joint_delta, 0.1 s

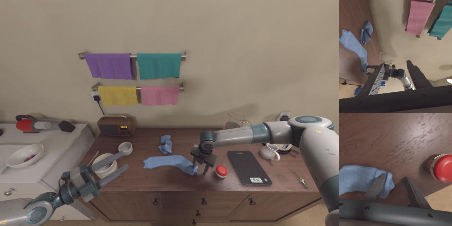R joints 84 38 -113 115 73 -68 119, 506 -179 131, 0 0 -100, -62 -79 0, 58. L joints 53 84 -103 142 -91 -29 -114, 428 203 345, 66 -75 -5, 22 13 97, 64. Torso joints 752. Base. Head 0 35. Camera 142 1 802, 82 0 -58, 0 -100 0

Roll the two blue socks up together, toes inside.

R499514498513494501499500 B500500500 E499500
